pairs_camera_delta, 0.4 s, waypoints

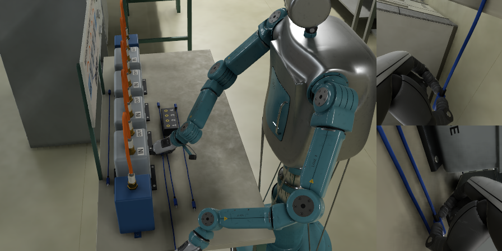R -110 114 1767, -9 32 94, -98 11 -13, 1, tips 17 35 106, 18 58 107, 6 43 70. L -20 482 1307, 7 99 11, 99 -9 11, 2, tips 18 -34 106, 19 -57 108, 7 -45 62. Base. Camera 1204, -1 -78 -63

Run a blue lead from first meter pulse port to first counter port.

R: position x=+6 y=-6 z=-7 rotation rx=-0.5 ry=+0.0 rz=+0.0 grip=-1 thumb thumb_x=+3 thumb_y=+17 thumb_z=-11 index index_x=+4 index_y=-17 index_z=-11 middle middle_x=+0 middle_y=+0 middle_z=-5 | L: position x=+0 y=-11 z=-5 rotation rx=+0.0 ry=+2.5 rz=-3.1 grip=-2 thumb thumb_x=+1 thumb_y=-8 thumb_z=-4 index index_x=+1 index_y=+7 index_z=-4 middle middle_x=+0 middle_y=+1 middle_z=+0 | base forward=+0 left=+0 turn_left=+0.0
